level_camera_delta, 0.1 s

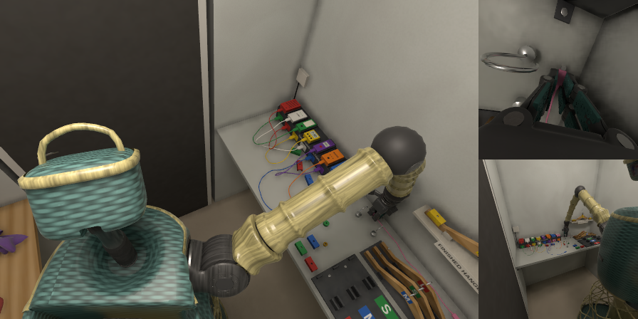R 676 1149 559, 10 99 5, 88 -12 45, 13. Base. Camera 1180, 5 81 58, 100 -6 0

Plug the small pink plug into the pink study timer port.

R497457499500500500487 B500500500
